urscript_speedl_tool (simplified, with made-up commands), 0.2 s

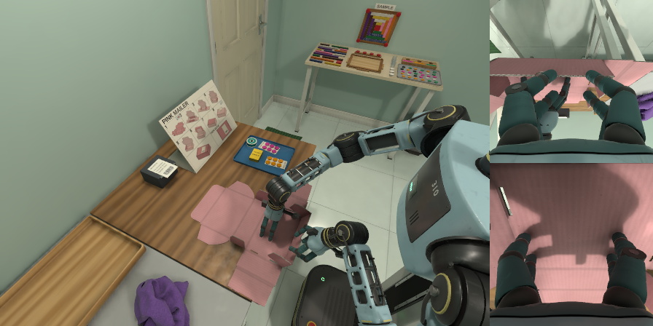R 116 862 488, 0 100 1, -45 1 -89, 112, tips 19 -66 131, 19 66 131, -19 66 131, -19 -66 131. L 192 794 364, -48 85 24, -45 0 -89, 40, tips 18 28 131, 19 -28 131, -19 -29 131, -19 27 132. Base. Camera 1636, 0 72 69, 100 0 0

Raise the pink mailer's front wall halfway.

right: speedl(in_tool([0.000, 0.000, 0.000, 0.00, 0.00, 0.00]), a=5)
right: rq_move(24)
right: set_thumb([0.000, 0.000, 0.000])
right: set_index([0.000, 0.000, 0.000])
right: set_middle([0.000, 0.000, 0.000])
right: set_ring([0.000, 0.000, 0.000])
left: speedl(in_tool([-0.180, 0.072, 0.052, -0.01, 0.55, 0.04]), a=5)
left: rq_move(163)
left: set_thumb([0.000, 0.000, 0.000])
left: set_index([0.000, 0.000, 0.000])
left: set_middle([0.000, 0.000, 0.000])
left: set_ring([0.000, 0.000, 0.000])
set_base([0.000, 0.000, 0.00])
